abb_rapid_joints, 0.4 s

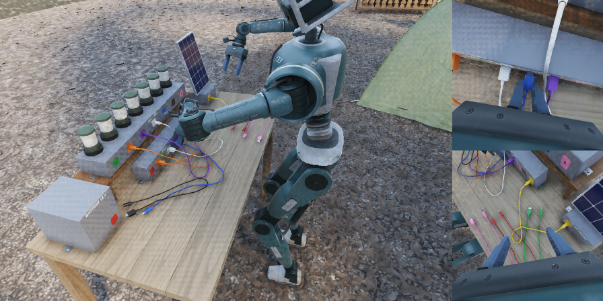R joints 106 83 -104 114 109 -68 -38, 417 -310 227, 20 43 -88, 91 -42 0, 75. L joints 76 28 -100 90 56 -66 72, 539 104 44, 37 0 -93, 0 -100 0, 17. Torso joints 418. Base. Camera -26 1058 813, 27 -75 -61, -95 -31 -5
T_ROB_R: MoveAbsJ [105.7,82.9,-103.6,113.6,109.4,-67.9,-37.7], vmax, fine, tool0;
T_ROB_R: g_MoveTo 74.8;
T_ROB_L: MoveAbsJ [76.3,28.0,-99.7,90.4,56.1,-66.3,72.4], vmax, fine, tool0;
T_ROB_L: g_MoveTo 16.8;
Set_torso [418.2];
Set_base [0.0,0.0,0.0];

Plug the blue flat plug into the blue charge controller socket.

T_ROB_R: MoveAbsJ [105.4,82.5,-103.8,113.0,109.5,-67.7,-37.9], vmax, fine, tool0;
T_ROB_L: MoveAbsJ [76.3,26.0,-99.7,84.9,56.2,-64.0,69.7], vmax, fine, tool0;
T_ROB_L: g_MoveTo 0.1;
Set_base [-0.2,0.0,0.0];
